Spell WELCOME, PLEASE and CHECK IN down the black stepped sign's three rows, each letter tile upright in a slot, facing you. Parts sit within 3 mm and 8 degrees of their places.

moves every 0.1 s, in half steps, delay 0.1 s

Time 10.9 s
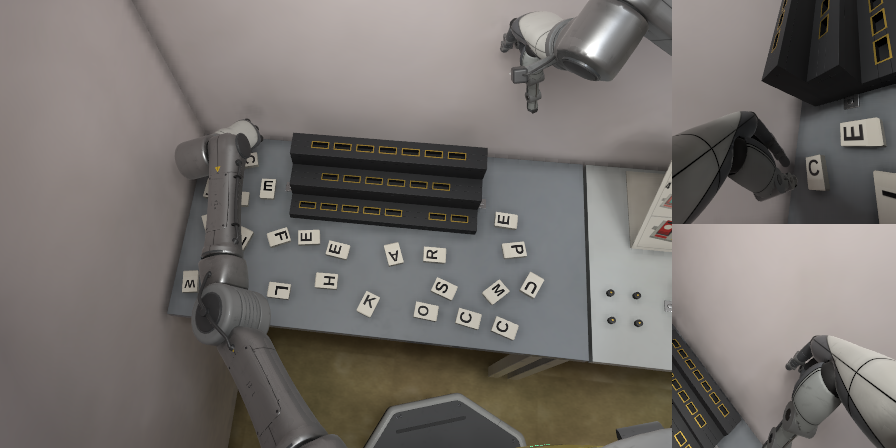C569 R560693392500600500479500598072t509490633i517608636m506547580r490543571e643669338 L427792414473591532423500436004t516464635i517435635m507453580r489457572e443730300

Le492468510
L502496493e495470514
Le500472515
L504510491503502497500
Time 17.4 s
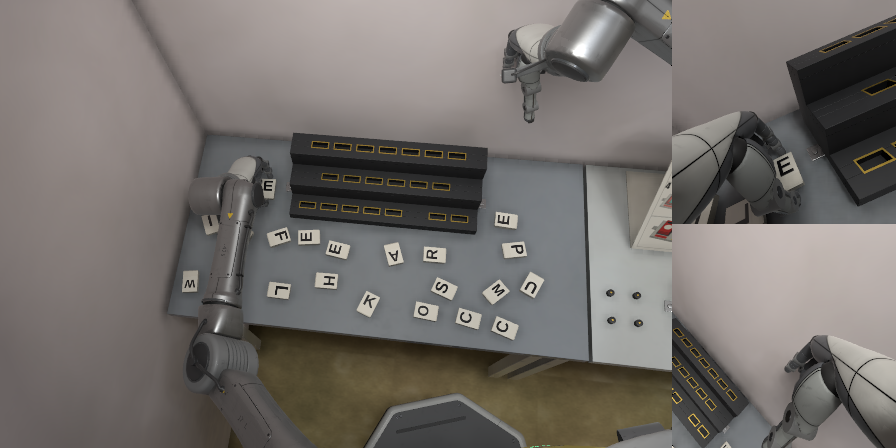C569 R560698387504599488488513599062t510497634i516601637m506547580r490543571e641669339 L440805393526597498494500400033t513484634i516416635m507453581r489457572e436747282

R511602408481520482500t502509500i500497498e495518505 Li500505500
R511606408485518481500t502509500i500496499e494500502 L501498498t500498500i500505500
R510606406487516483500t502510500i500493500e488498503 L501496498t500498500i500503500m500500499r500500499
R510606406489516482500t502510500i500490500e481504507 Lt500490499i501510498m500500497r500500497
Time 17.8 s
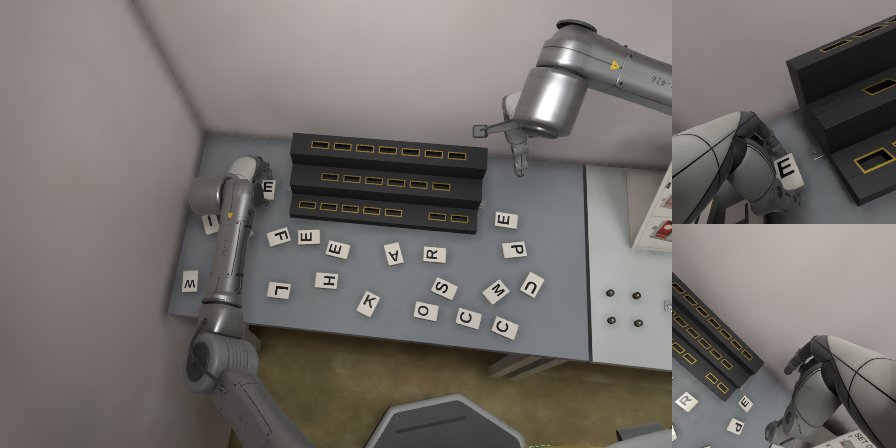C569 R562720368514596474504525597047t512508634i516596636m506547580r490543571e640672340 L440805393525597498494500400031t513483634i516420636m507453581r489457572e436747282

R510606406493516483500t502509500i500490500e474512511 L501494498t501482497i502517496m500500496
R510606406495514483500t502509500i500490500e464512514 L503488495t501480497i502518496r500500497
R510608406495512483500t501507500i500490500e457522518 L509466481498504501500t501478496i502519496m500500497r500500497
R511606408497512482500t500499500i500497500e443522519 L518446460494506502500t501479496m500500497r500500497
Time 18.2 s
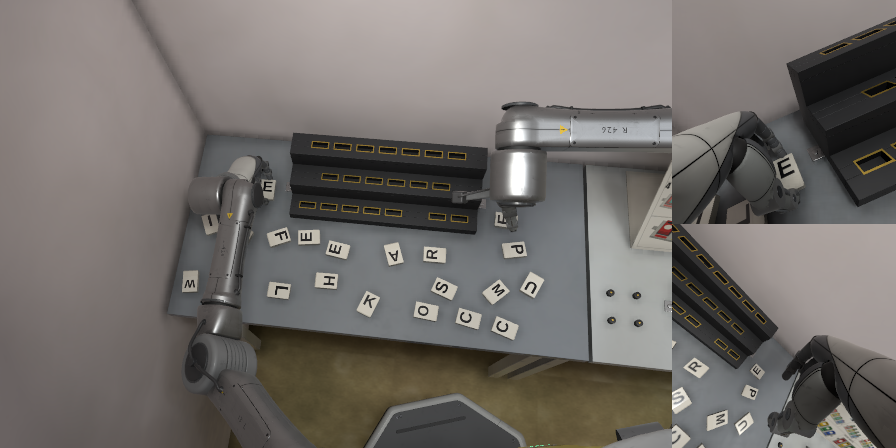C569 R565742349522592469518528594030t514520634i517584636m506547580r490543571e636673342 L441803393526597498493500400029t513482634i517421635m507453577r489456568e436747282

R510608406501512481500t500506499i501491499m500500498r500501498e429528521 L527428431495508503500t501479496i502520496m500500497r500500497e449490449
R510606406503512481500t500499500i500497500m500500501r500501500e410526520 L540420407495508503500t501480496m500500497r500500497
R509608409505512480500t500503500m500500501e404544519 L548422390494508502500t501480496m500500497r500499497
R508606413507510480500t500505499i500495499m500500501e388548513 L553430387494508500500t501480496m500500497r500499497
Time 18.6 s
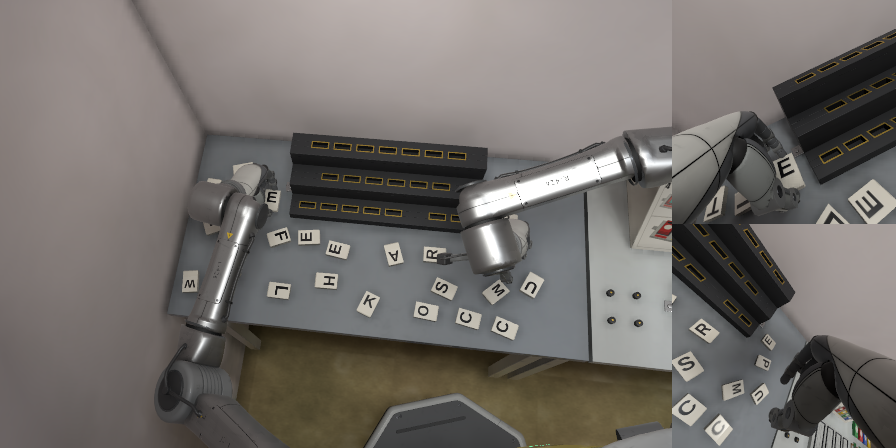C569 R567765330532589467530523593023t514523634i517577636m507547580r490544570e622678346 L447789378522597494489497401028t513481634i516421636m507453573r489456565e426746270

R508606419511510479500t500501500i499500500e373556504 L559438387494506500500t501480496m500500497r500499497
R508598428515510478500e366560494 L566444388494506500500t501480496m500500497r500499498
R506580445517508479500e378552485 L574454388t501480496m500499498
R503560464518504481500e393538479 L585466391496504499500t501480496m500499498r500498499
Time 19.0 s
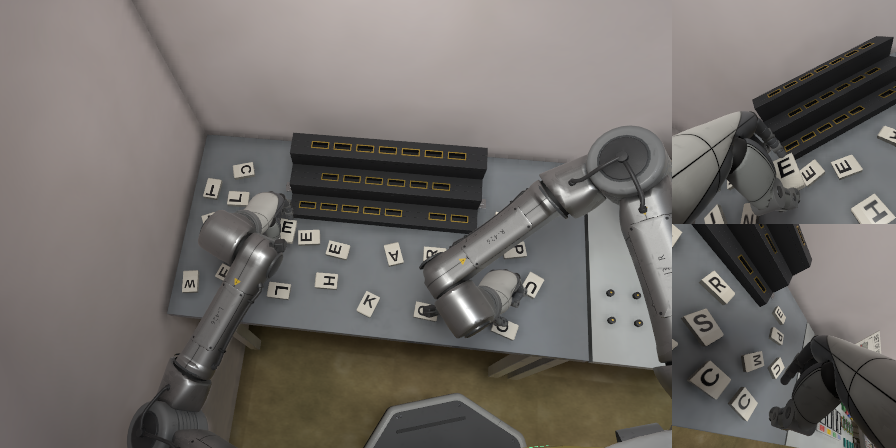C569 R569786315543586472539510591022t514524634i516577636m507547580r490544571e596690347 L459777355521597491485494401028t513481634i516421636m507453569r489455561e417746254

R504532482511502487500e436522484 L598484402498504499500t501480496m500499499
Re478508493 L609506418t501480496m500499499
L613536450499502498500t501480496
R502500499501500502500 L610564479501498498500t501480496
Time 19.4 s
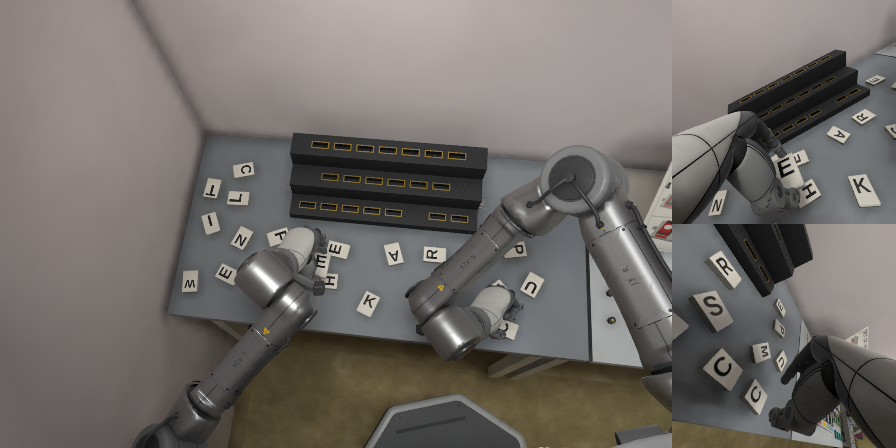C569 R569792312550584477541500591022t514524634i516577636m507547580r490544571e581695344 L479775336521597491484494402029t513481634i516421636m507451568r489453560e417750245

L591584509503496497500t501480496
L569590525505494497500t501480496
L540580527507494496500t501480496
L522560519507494496500t501480496
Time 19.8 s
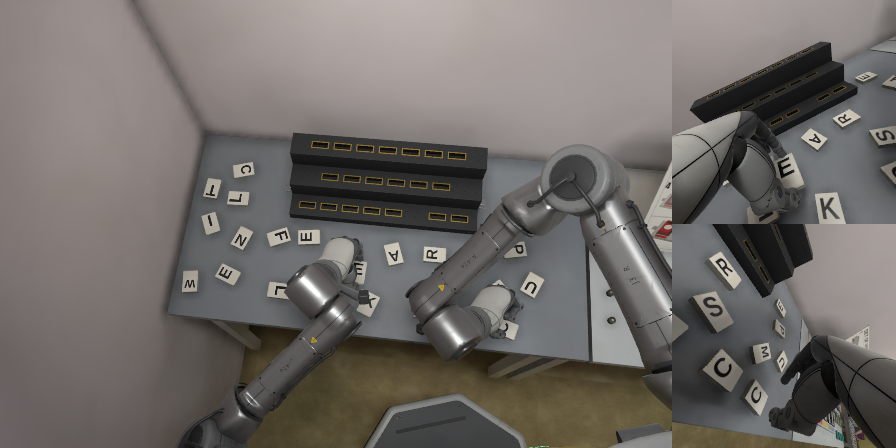C569 R569792312549584477541500591022t514524634i516577636m507547580r490544571e581695344 L496792339523597494487497401029t513481634i516421636m507451567r489453560e430765246

L508534508505496497500t501480496
Lt501480496
Lt501480496
Lt501480496
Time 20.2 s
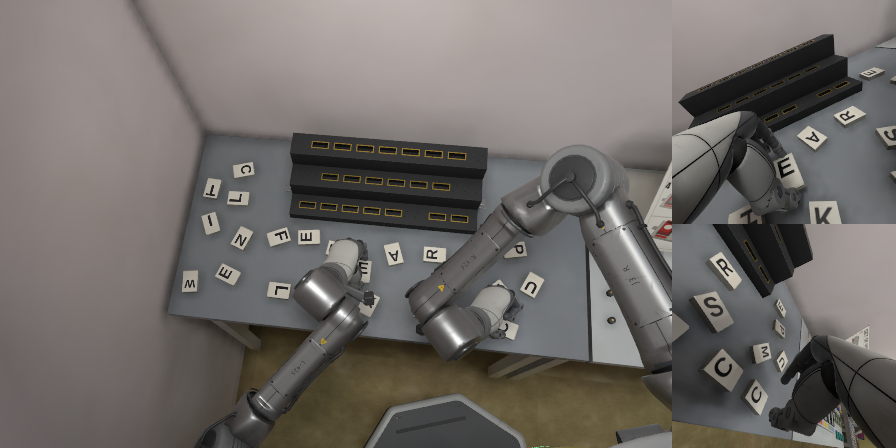C569 R569792312549584477541500591022t514524634i516577636m507547580r490544571e581695343 L497799341525597497489500401029t513481634i516421636m507451567r489453560e435770244

Lt501480496
Lt501480496i503521495
R504498499 L502498499t501480496
L502498501t500480496
R503498497 Lt501480496
Lt501480497
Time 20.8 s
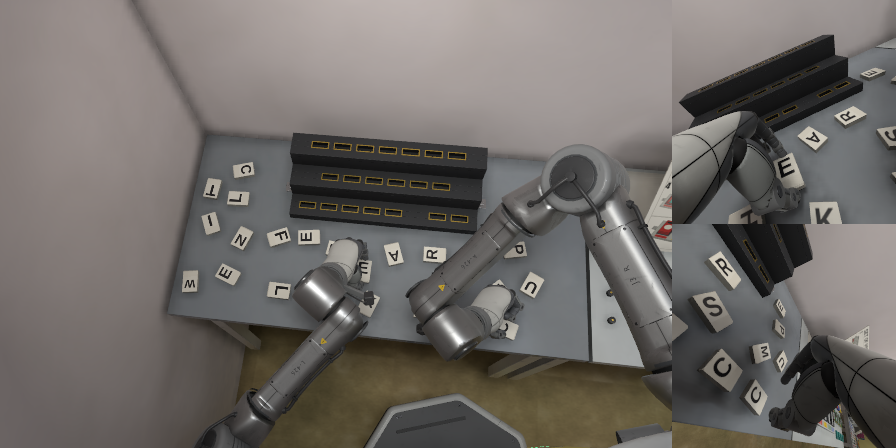C569 R569792312549584477541500591022t514524634i516577636m507547580r490544571e581695344 L497799341525597497489500401029t513481634i517421636m507451567r489453560e436770244

Lt501480497
Lt501480496
R502508499t500498500i500502500 L502504499500498500500t501479496
R501526502 L502516501500496500500t501479496
R501542502 L502524501500496500500t501480496
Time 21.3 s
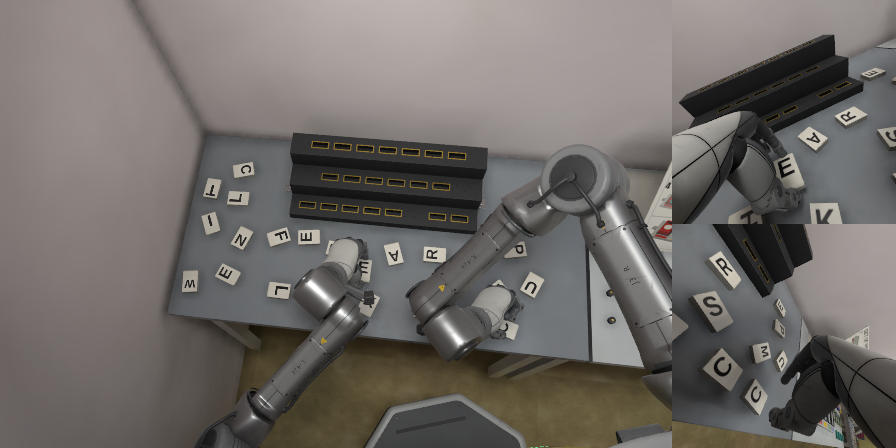C569 R569793312549584477541500591023t514523634i516578636m507547580r490544571e581695344 L497799342525597497489500401029t513481634i517421636m507451567r489453560e436770244

R500548500 L502524499t501480496
R502544499 L501516498502498499500t501480496
R501534498 L501508498t501480496
R501522498 L502502499t501480496i501520495
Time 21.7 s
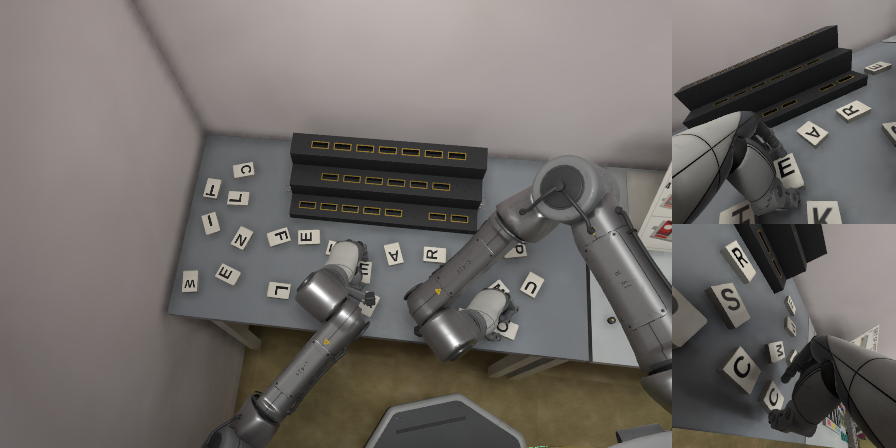C569 R569802312550584477541500591025t514522634i516579636m507547580r490544571e580703343 L497804342526597498491500400029t513481634i517421636m507451567r489453560e438772242

Lt501480496
Lt501480496
Lt501479496
Lt501479496
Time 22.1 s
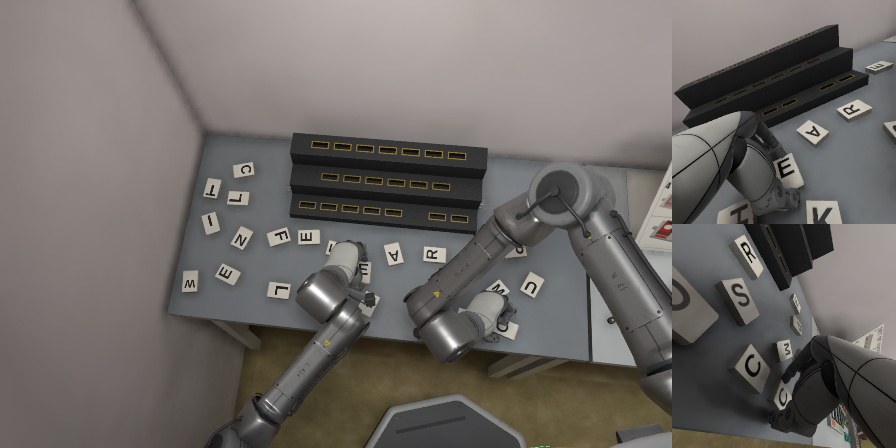C569 R569805312549584477541500591025t514522634i516579636m507547580r490544571e579705342 L497804342526597498492500400029t513481634i516421635m507451567r489453560e438772242

Rt501503500i500495500 L501500498t500490498i501510498
R502502499t501505500i500494500 Lt500501500i500501500
Li500499500
R501504498500498500500t500504500i500493499
Rt501503500i501492499 L504498499t500501500i500499500
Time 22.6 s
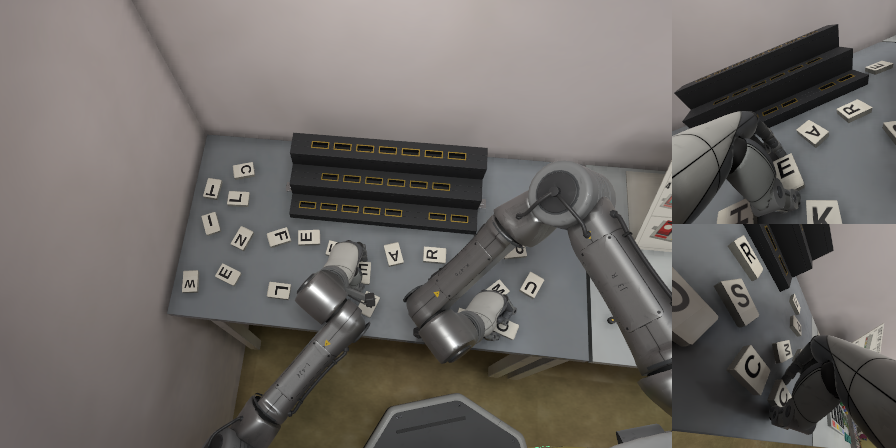C569 R569805312549584478541500591019t515526634i516576636m507547580r490544571e579705342 L497805342526597498492500400032t513483634i516419636m507451567r489453560e438772242

R503502497t501503500 L504496499
R503500497t500499500i501497499 L502488499t499505500i500495500m500500501
Rt501507499i502490498m500500499r500500499 L501478498t499505500i500493500m500501506r500502505
R501498496t501515496i502484496m500500497r500500497 L490464503500496506500t500503500r500503507
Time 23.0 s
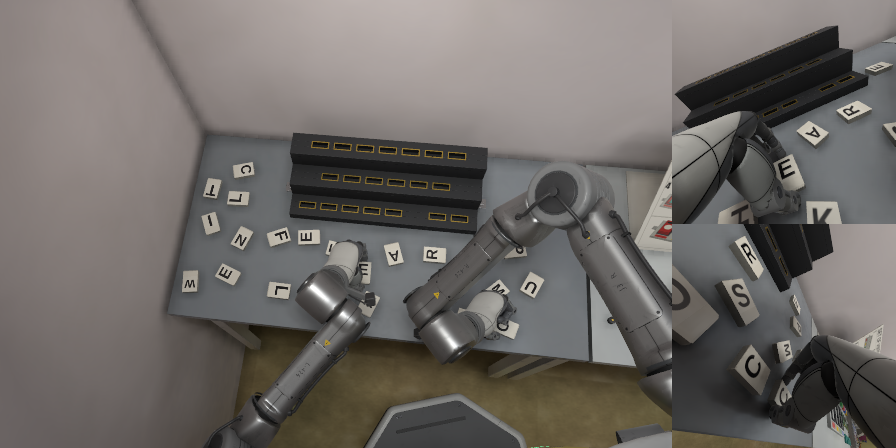C569 R569805313550584478540500591018t515526634i516575636m507547580r490544571e579705342 L497803342526597498492500400036t513486634i516416636m507451568r489453560e438772242

R501496498t502521494i503479494m500500496 L471450510497490513500t500499500i501497500m500500506r500503507
R501484502507506504500t501517495i502484495r500500497 L441444520497486519500m500500506r500501506
R498464509522516513500t501510498i502490498m500500497r500500497 L406450529497484521500m500500506
R484444525537526521500t500508498i501492498m500500497r500500497 L383458535497486521500m500501505r500500503
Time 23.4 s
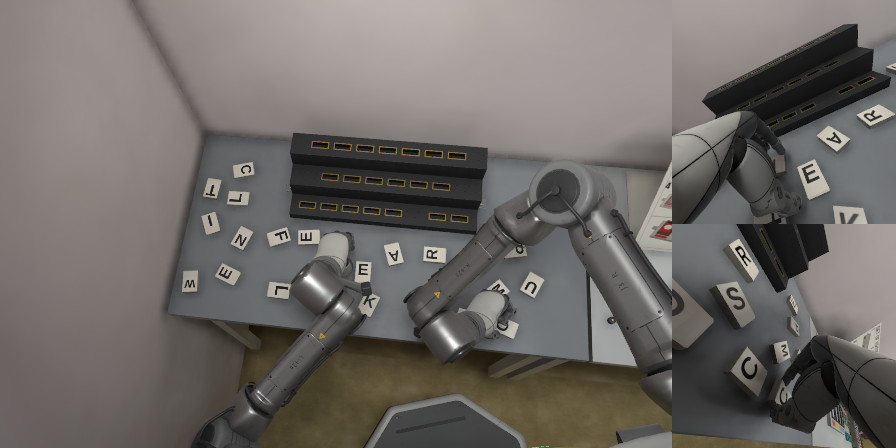C569 R569803313547586480543497590016t515528634i516573635m507547576r490544568e579704342 L488794345517599498499498400038t513486634i516412636m507452576r489457569e435768247

R464428551546532527500t501509498i501491498m500500497r500500497e486420502 L373468537499486519500
R449422573549534529500t501512497i501489497m500500497r500500497e478412495 L369476538498488517500i500501500
R439424584546532525500t502514497i502487497m500500497r500501497e486422495 L368480541498488517500
R437432591541528522500t501516496i502485496m500500497r500501497 L368484541498488517500
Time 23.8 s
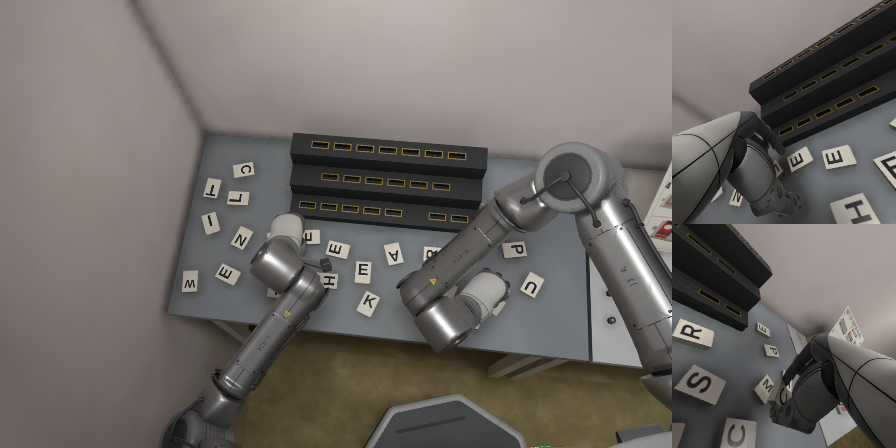C569 R559789325527596501564481574016t515528634i516573635m507547572r490544564e577690342 L460788353504600498509497400037t513486634i517412636m507453580r489457571e426759250

R436438595539526521500t502518495i503483495m500500497 L371486542498488517500
R436442595537524521500t502520495i503481495m500501498r499501498e471446483 L372492542500488516500
R432446596537522521500t502520495m500501498e459450478 L370496540500488516500
R430448597536522519500t502519495m500502499r499501499 L374504539499486519500
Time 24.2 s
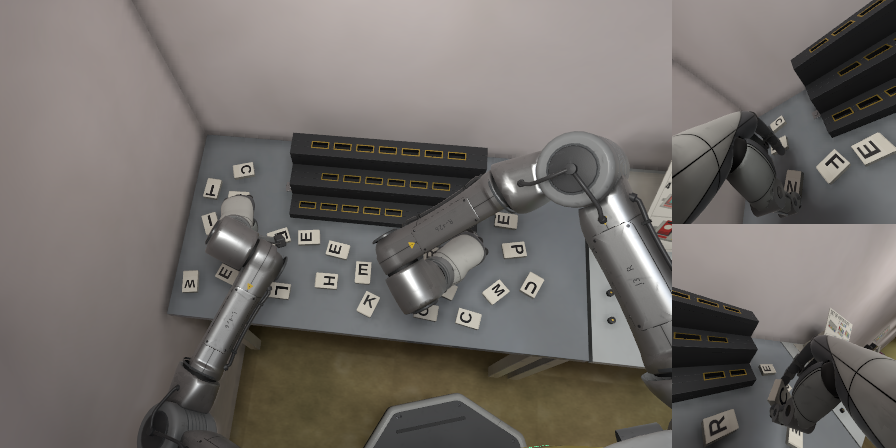C569 R545777347515596523580474554016t515529634i517573635m507548569r489545561e575679341 L433787362494600496518497402037t513486634i517413636m507453580r489457571e420750253

R430452597536522519500t502519495m500501499 L384510537499484521500
R433456600537524521500t502519495i502480494 L407518533499484521500
R432460603539524523500 L436524525500486523500
R432466603542524524500 L465522515499488521500
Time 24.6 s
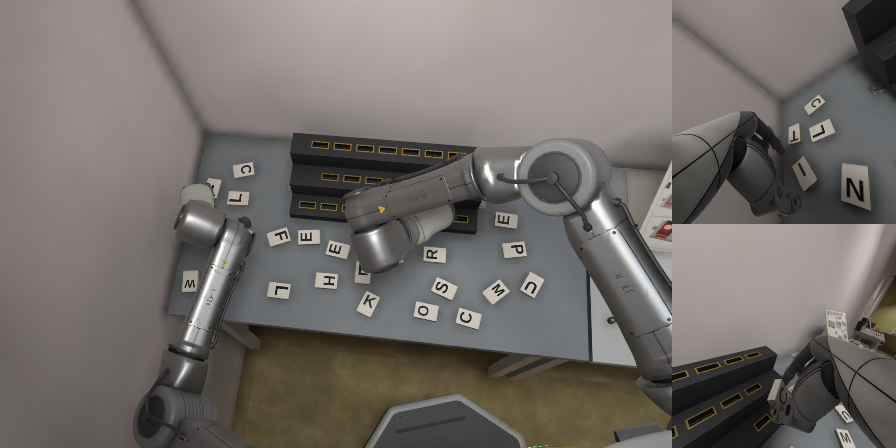C569 R530767369508589545591475532016t515529634i517573636m507549568r488546560e567675337 L409789369482598492529498404037t513486634i517413636m507453580r489457571e419745259

R432472603544526526500 L489512505
R437482599546530527500
R445494591551530528500e435598463 Le503500505
R463506570548528527500e442608461
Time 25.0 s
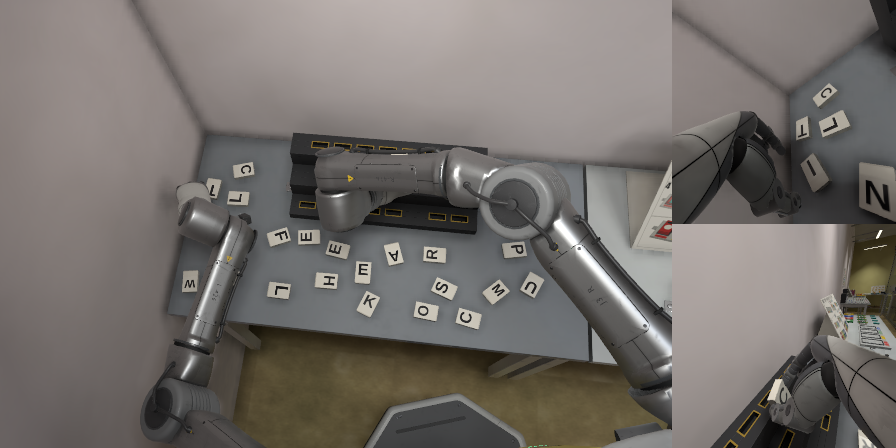C569 R515761391506572569599486506016t515529634i516573635m507549568r488546560e556683332 L405792371475597491533500405037t513486634i517413636m507453580r489457571e421746262

R483516544541524522500e454596460
R497516519529514515500e472566472
R503510503
R506502498504500501500t503516496i502484496
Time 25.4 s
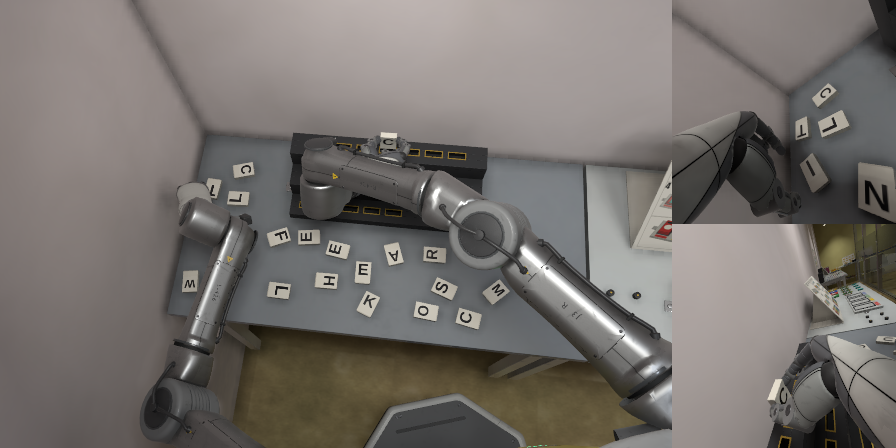C569 R511763401509555583599500489016t515529634i516573635m507549568r488546560e547700325 L406792371475596492532500405037t513486634i517413636m507453580r489457571e421747262

R505500497t502510498i501490498
Rt502508498i500492498
Rt502508498i501491498
Rt502508498
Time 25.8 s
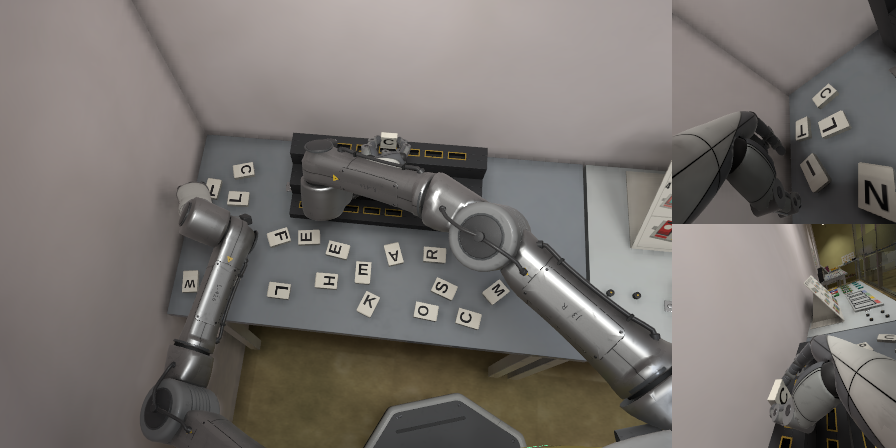C569 R511763401509554583599500489017t515528634i516574636m507549568r488546560e547701325 L406792371475596492532500405037t513486634i517413636m507453580r489457571e421746262

Rt502508498
R507498494
hold
hold
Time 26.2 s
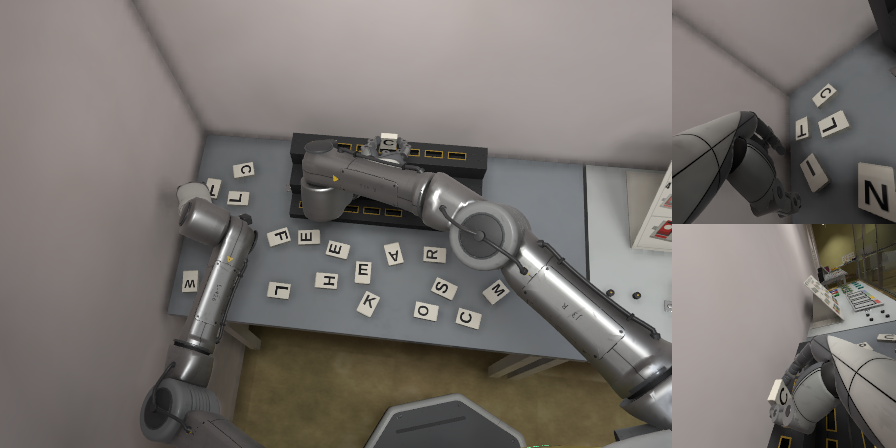C569 R511763400509554583599500489017t515528634i516573636m507549568r488546560e547701325 L406792371475596492532500405037t513486634i517413636m507453580r489457571e421746262

hold
R501504496t503509498i501492498 L506510500
R501510496498502501500 L513524501
R501510496t503509498 L515534502
R503508497t503508498e493526489 L513534501
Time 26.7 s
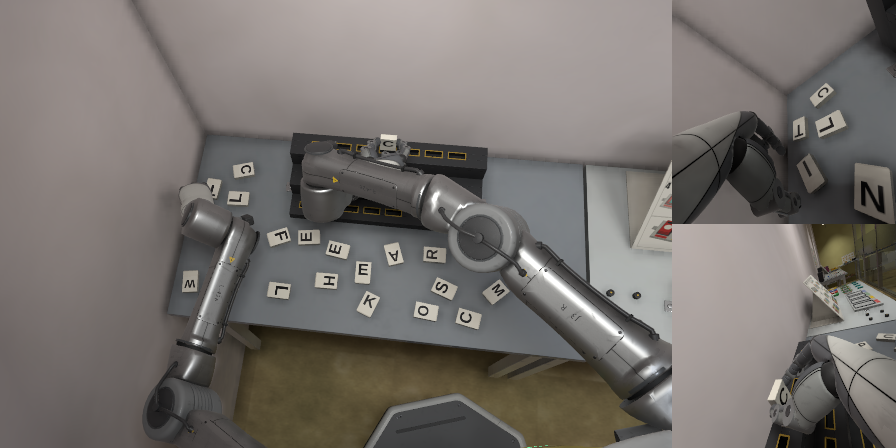C569 R511765400510555583599500489017t515528634i516574635m507549568r488546560e546702324 L407794371475597492532500405037t513486634i517413636m507453580r489457571e422748263

R505506497t503508498i501491498e496522493 L510530499
R507506496t503509498i501490498e496518493 L506526500
R503504497t503508499i501491498e496518491 L506524498
R503506495t503508499 L504518499
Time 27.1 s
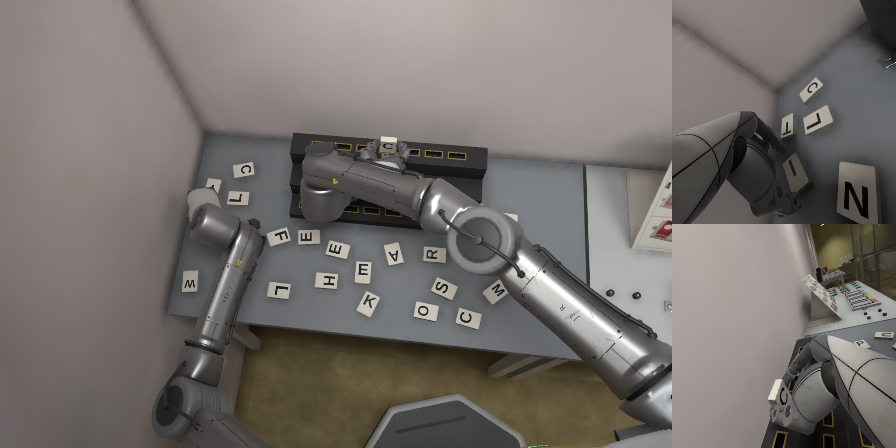C569 R511767400510555583599500488017t515528633i516574635m507549568r488546560e546705323 L408801372475596491532500405037t513486634i517413636m507453580r489457571e425751263

Rt503508499 L501510498
Rt503509498
Rt503509498
Rt503509498
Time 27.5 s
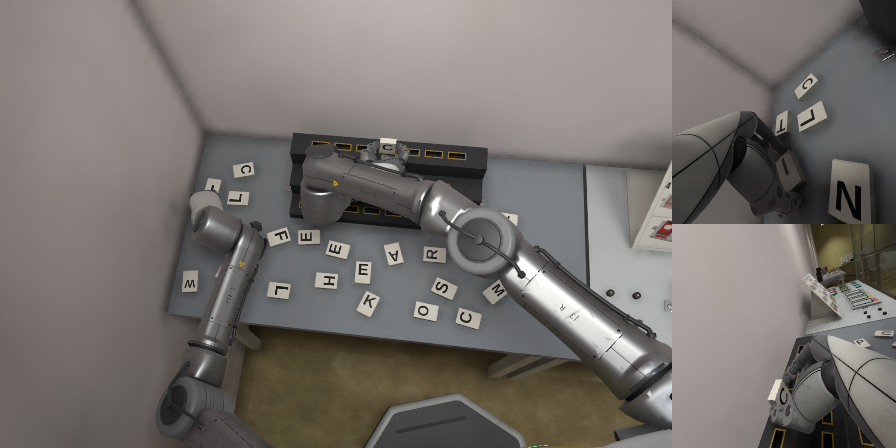C569 R511768400510555583599500488017t515528634i516574635m507549568r488546560e546706323 L408805372475596491532500405037t513486634i516413636m507453580r489457571e426752263

Rt503508498
Rt503508498
Rt503508498
Rt503508498 L503496497
Rt503508498
Rt503508498
Rt503508499 L501496498
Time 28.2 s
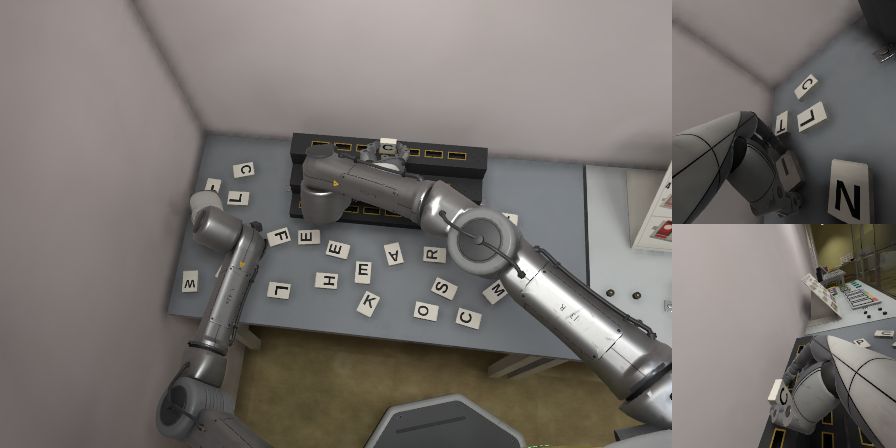C569 R511768400510555583599500488017t515528633i516574635m507549568r488546560e546706323 L409804372475596492532500405037t513486634i517413636m507453580r489457571e426752263

Rt503508499
R505502497t502504499i501496499 Lt500499500i500503500
R505508497t500500499i500501500 L502500499t501497500i500505500
R505508497
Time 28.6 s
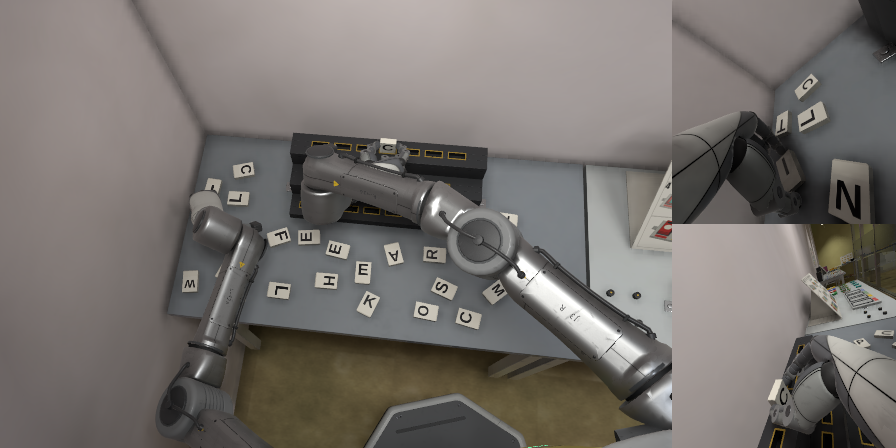C569 R511768400510555583599500488018t515528634i516574635m507549568r488546560e546707323 L408804372475596492532500405036t513486634i517414636m507453580r489457571e426752263

Rt500499500 L504500499i500505500
R503498487e502512499 Lt501498500i500505500
R502496475e510510508 L503498497t500498500i500506500
R503494466495494497500t500501500e528498521 Lt500497500i500506500
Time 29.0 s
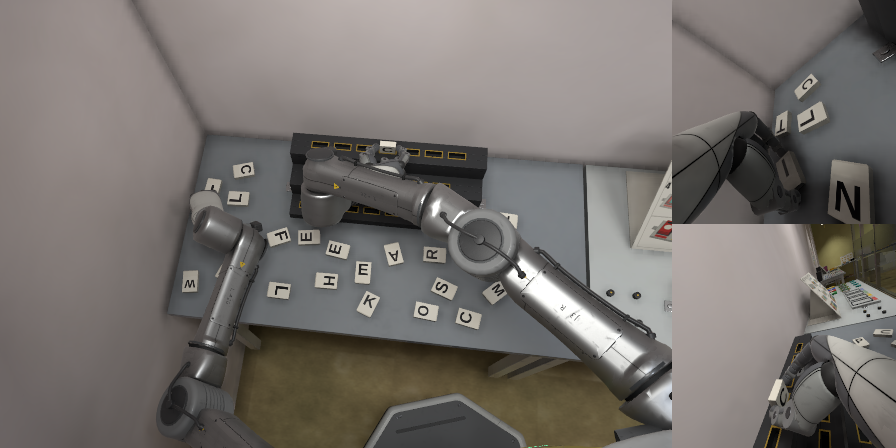C569 R510769399510555583599500488020t515526633i516575635m507549568r488546560e547708323 L408805372475596492532500405031t513483634i516418636m507453580r489457571e426752263

R509486464489482490500i500501500m500499502r500499502e547476537 L501496498i501505499
R527482462481466484500m500499506r500499505e566446555 L501494498t500489499i501512498m500500498r500500498
R558488454472456480500t500499501r501499506e592422565 L501492498t501481497i502518496m500500496r500500497
R588496448467450476500m500500507r501499506e608418563 L509484496500502500500t501479496i502519495r500500497
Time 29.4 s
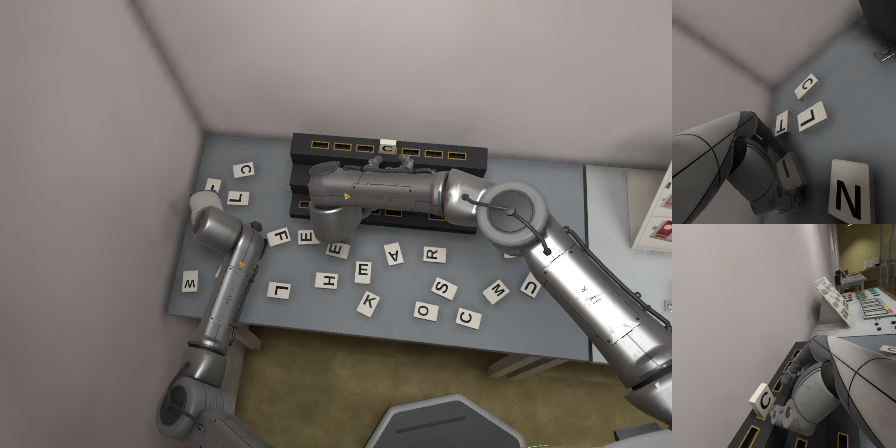C569 R513767391500562578599492506019t515527633i516576635m507548571r489545564e557702332 L408804372475597492532500405030t513483634i516421635m507453579r489457570e426752263

R613508450464448474500m500500502r500499505 L529468490500508500500t502477495i503520495m500500497r500500497
R629516456464448474500m500500502r500499504 L553452482500512500500t502478496m500500497r500500497
R636526460466452474500m500500502r500499503 L585452469500514500500t501478496i502520495m500500497r500500497e487498481
R636532466467454476500 L612460460500514500500t502478496m500500497r500500497e495506481
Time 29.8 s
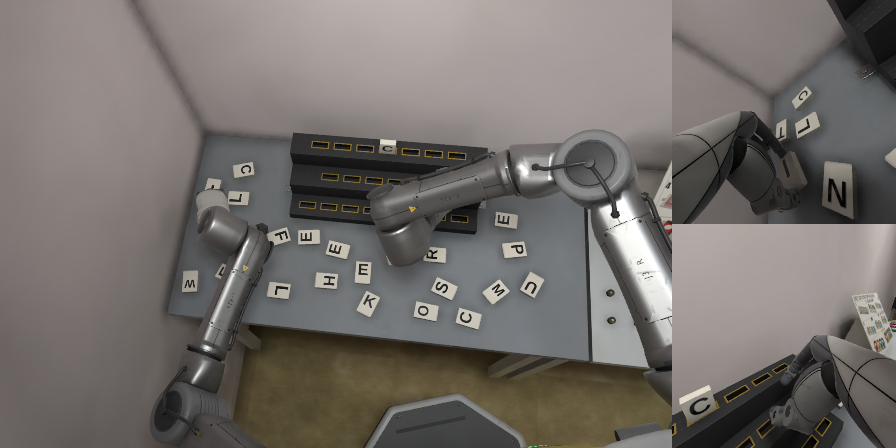C569 R535771381486580559587481545020t514526634i516576635m507547575r489544570e582686344 L416798369475596493527500404028t513482634i517422635m507453575r490456566e424751261

R633536471467454476500m500500502 L623470457500514500500t502478496m500500497r500499497
R632540476467452476500m500500502 L628478458499512498500t501480496i502519495m500500497r500499497
R629546479466450474500m500500502e625476494 L629484458498512499500t500492498i501508498m500500497r500499497
R618546484467450476500m500500502e619482487 L624488459498510499500t498511504i498488505m500500509r500501508
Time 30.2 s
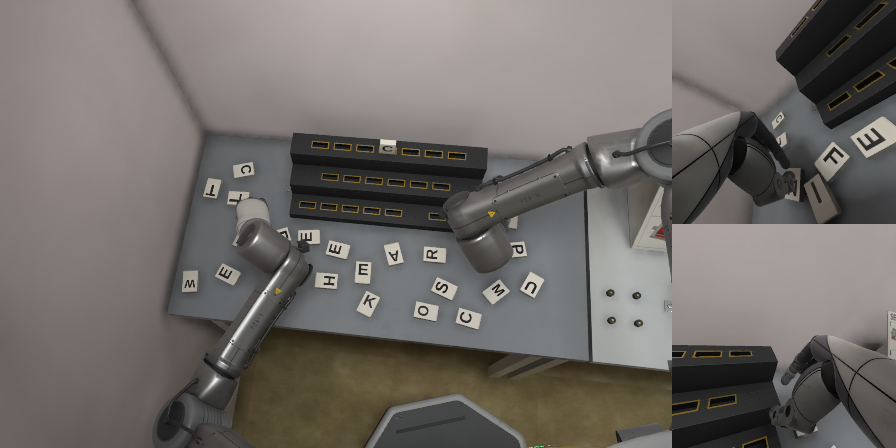C569 R562779374485593534562482576020t514526634i516576635m507547578r489543571e608677347 L440792361474597497518501402000t517460630i519442630m507453571r489456563e424754256

R572528489479468485500m500500502 L578492473t498509504i498489505
Lt498506503i498492504
R498498499498500499500 Lt500499501i500501501
Li500503500
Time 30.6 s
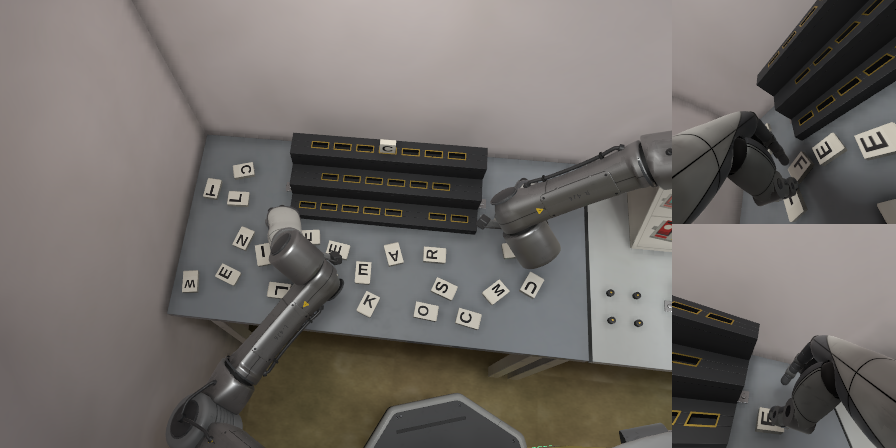C569 R575785372489597520545487588020t514526634i516576635m507547580r489543571e624675345 L454791357474596497514501401009t516468634i517433635m507453580r490457571e428758256

Lt500497500i500504500
L504496499t501495500i500504500
L503496497t501495500i501504500
L501498498t501496500i501505500
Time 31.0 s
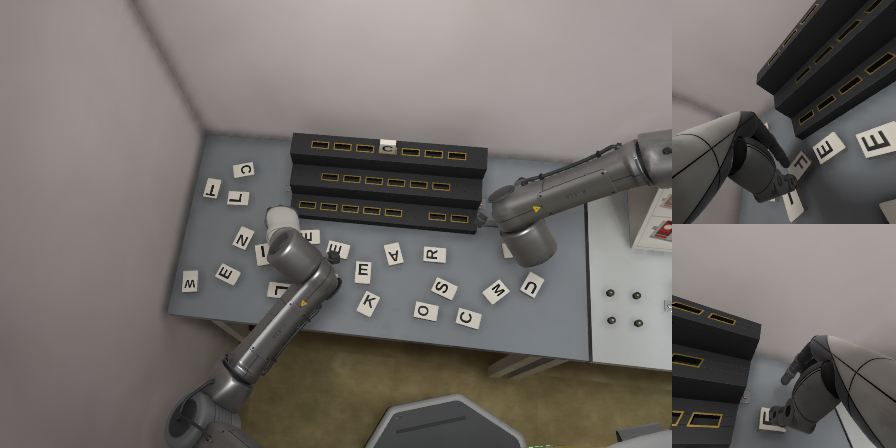C569 R574785372489597520545487588020t514526634i516576635m507547580r489543571e624674345 L453791357474597497514500401003t516464634i517437635m507453580r490457571e428758257

Lt501496500i501505500
Lt501496500i500504500
R501498498t500499500 Lt501496500i500504500
R510478497495492497500t500498500i501501500 Lt501496500i500503500
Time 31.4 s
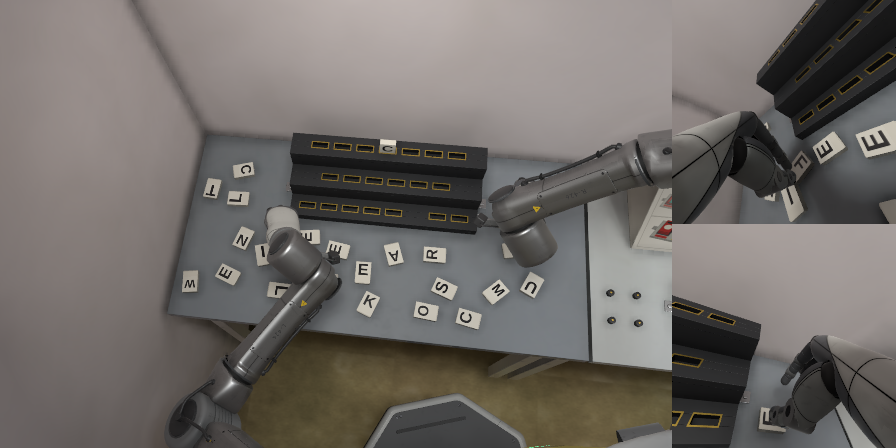C569 R574785372489597520546487588020t514526634i516576635m507547580r489543571e624674345 L453791357474597497514500401000t517459634i518442636m507453580r490457571e428758257

R520458497489480490500 Lt500496500
R532484498482470486500i500501500 Lt500494498i501507498
R542534495478466485500 Lt502486495i503516494m500500497r500500497
R532562498480470487500 Lt501490496i502511496
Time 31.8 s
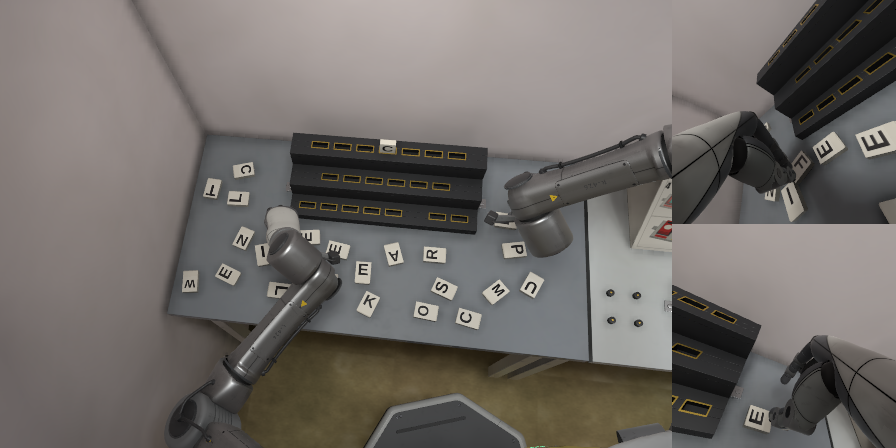C569 R579782372494599509531493595022t514524634i516577635m507547580r489543571e629668342 L453791357474597497514500401000t517457635i518444636m507453580r490457571e428758257

R513558501487478489500 Lt501495499i501505499m500500496r500500497
R498536501492488494500 Lt501496499i500504499m500500497r500500497
Lt501497499m500500497
Lm500500497r500499498
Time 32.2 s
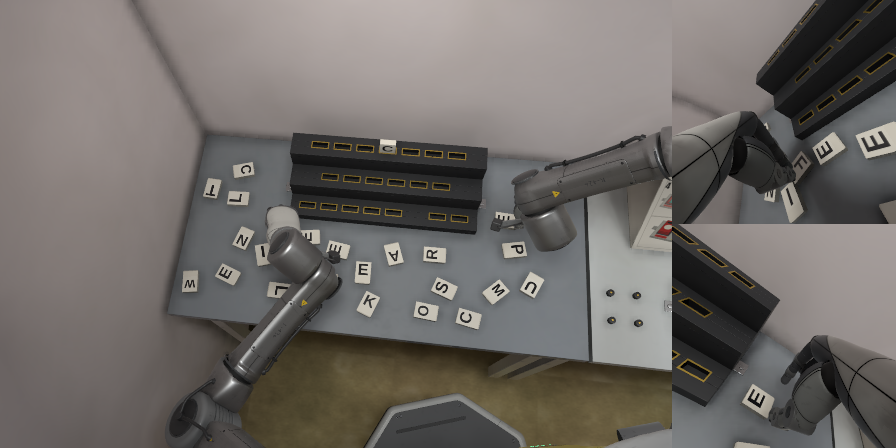C569 R581792372500600500517500599022t514524634i516577635m507547580r489543571e629672343 L453791357474597496514500401000t517457635i518444636m507453575r490457567e428758257

hold
Li501502499m500500499
Lt501496498m500500501r500500501
R500500500 Lt501497499i501500500m500500502r500500502
